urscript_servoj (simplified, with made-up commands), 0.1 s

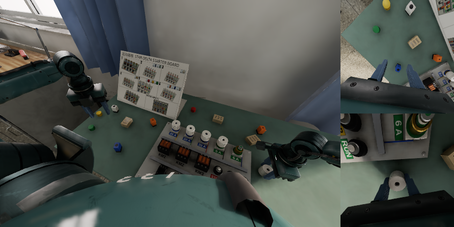R joints 92 47 -124 104 -97 58 -42, 423 -242 25, 0 0 -100, 99 17 0, 39. L joints 118 102 -118 121 85 -92 -119, 302 448 171, 2 -1 -100, 65 -76 2, 52. Torso joints 421. Base. Head 25 47. Camera 102 33 549, 62 29 -73, 42 -91 0
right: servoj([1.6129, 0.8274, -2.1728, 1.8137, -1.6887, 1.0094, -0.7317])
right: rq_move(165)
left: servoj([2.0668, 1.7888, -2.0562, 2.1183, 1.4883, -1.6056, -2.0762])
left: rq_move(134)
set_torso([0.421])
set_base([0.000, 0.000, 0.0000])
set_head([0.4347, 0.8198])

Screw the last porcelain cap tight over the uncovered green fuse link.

right: servoj([1.6841, 0.8650, -2.1457, 1.8690, -1.6447, 1.0806, -0.7417])
right: rq_move(188)
set_base([0.000, 0.000, 0.0001])
